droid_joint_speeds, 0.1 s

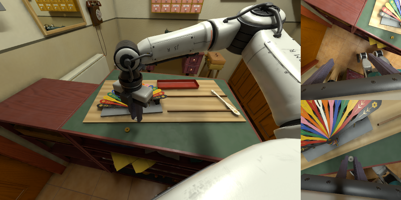R joints 111 28 -105 107 -74 80 -51, 411 -88 71, 1 0 -100, -81 -59 0, 19. L joints -17 133 41 98 -46 99 -147, 382 308 290, 0 0 -100, 0 -100 0, 128. Torso joints 317. Base. Head -24 44. Camera 145 -33 430, 66 -29 -69, -41 -91 0

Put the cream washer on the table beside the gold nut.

[-0.15, 0.03, -0.16, 0.28, -0.22, -0.24, 0.71, 1.00, 0.00, 0.00, 0.00, 0.00, 0.00, 0.00, 0.00, 0.00, 0.000, 0.000, 0.000, 0.00, 0.00, 0.00]
